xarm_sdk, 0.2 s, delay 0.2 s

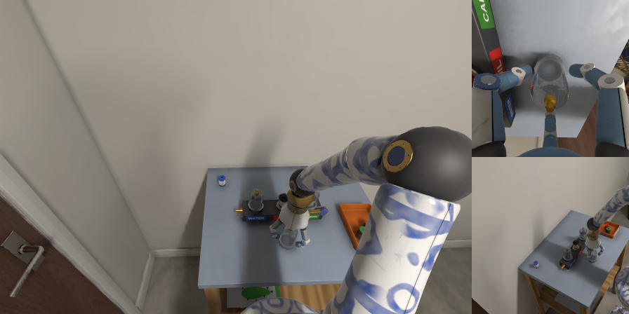R 424 -43 55, -1 0 -100, -90 43 1, 62, tips 0 -39 147, 34 20 147, -33 19 146. Base. Camera 24 148 749, 76 -2 -65, -3 -100 0
arm.set_servo_cartesian([423.8, -42.7, 55.2, 179.5, -0.2, -115.4])
arm.set_gripper_position(368)
arm.move_thumb(0.0, -38.6, 146.6)
arm.move_index(33.9, 19.7, 146.7)
arm.move_middle(-33.4, 19.3, 146.4)
base.move(0.0, 0.0, 0.0)

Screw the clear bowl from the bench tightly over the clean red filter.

arm.set_servo_cartesian([424.0, -42.8, 55.5, 179.5, -0.2, -115.4])
arm.set_gripper_position(292)
arm.move_thumb(0.0, -31.0, 146.6)
arm.move_index(27.4, 16.3, 146.7)
arm.move_middle(-27.9, 16.5, 146.4)
base.move(0.0, -0.1, 0.0)
